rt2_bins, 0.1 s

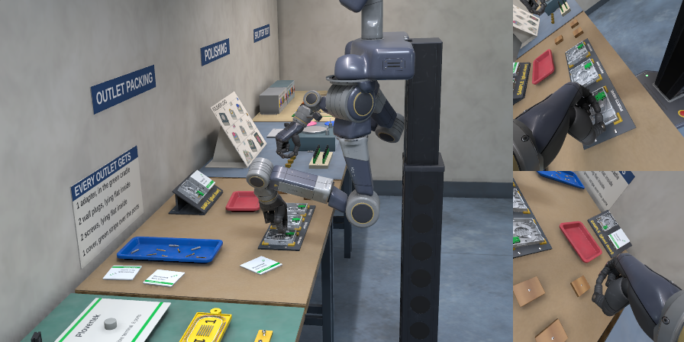R 346 -397 126, 1 0 -100, 87 49 0, 0, tips 17 39 106, 19 51 107, 6 43 69, -10 41 61, -21 40 55. L 286 112 34, -16 13 -98, -1 99 13, 0, tips 18 -38 106, 19 -53 108, 7 -44 64, -10 -42 57, -21 -41 52. Base. Camera -10 1887 756, 20 -94 -28, -98 -19 -4

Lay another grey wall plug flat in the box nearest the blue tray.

0 128 128 128 128 128 128 255 128 128 128 128 128 128 128 128 128 128 128 128 128 128 128 127 128 123 128 128 128 254 128 128 128 128 128 128 128 128 128 128 128 128 128 128 128 128 128 128
